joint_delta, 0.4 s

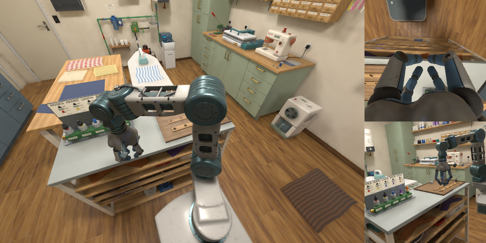R joints 19 -76 0 108 0 72 12, 384 215 189, 0 0 -100, 70 71 0, 24, tips 0 -22 158, 22 0 157, 0 21 157, -22 0 157. Torso joints 590. Base. Head -23 46. Camera 11 132 703, 64 -27 -72, -39 -92 0

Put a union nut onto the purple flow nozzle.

R500501501499499500499499t500499499i501500499m500500500r500500499 B573500498
